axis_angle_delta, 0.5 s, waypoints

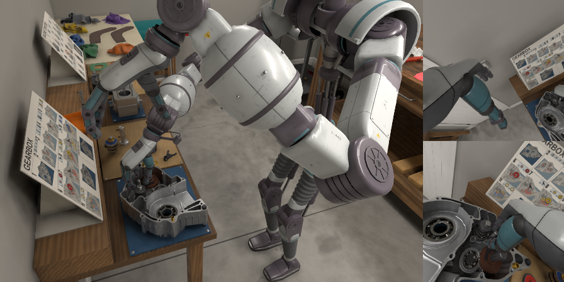R 715 51 93, 2 5 -100, 97 24 4, 12, tips 22 35 153, 23 81 155, 8 54 93. L 729 302 521, 0 0 -100, -100 0 0, 119, tips 22 14 152, 30 -130 154, 6 -130 154. Base. Camera 773 870 895, -29 -74 -61, -94 35 3

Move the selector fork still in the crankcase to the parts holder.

right position: 0.0 0.0 -1.2; rotation: -0.70 0.19 -0.69 0.6; gripper: 1.2; thumb: 0.0 -0.1 0.0; index: 0.0 0.0 0.0; middle: 0.0 0.1 0.0
left position: 0.0 0.0 0.0
base: 0.0 0.0 0.0
